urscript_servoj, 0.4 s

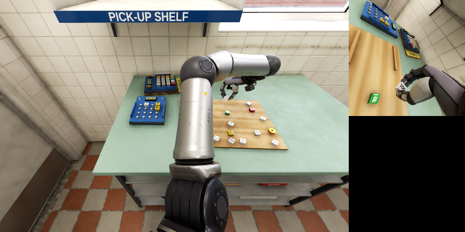R joints 144 50 -118 79 90 -93 -112, 58 -646 84, 0 -1 -100, 91 -41 0, 16, tips 13 24 104, 19 53 105, 5 52 105, -8 34 49. Torso joints 587. Base. Head -67 45. Camera 81 -78 463, 28 -65 -70, -92 -39 0
servoj([2.5123, 0.8807, -2.0539, 1.3784, 1.5763, -1.6295, -1.9625])
rq_move(205)
set_thumb([0.013, 0.024, 0.104])
set_index([0.019, 0.053, 0.105])
set_middle([0.005, 0.052, 0.105])
set_ring([-0.008, 0.034, 0.049])
set_torso([0.587])
set_base([0.000, 0.000, 0.0000])
set_head([-1.1684, 0.7782])

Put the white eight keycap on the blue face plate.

servoj([2.3204, 0.5175, -1.7687, 1.6898, 1.5067, -1.6410, -2.1281])
rq_move(253)
set_thumb([0.013, 0.034, 0.101])
set_index([0.019, 0.048, 0.103])
set_middle([0.005, 0.046, 0.103])
set_ring([-0.008, 0.035, 0.048])
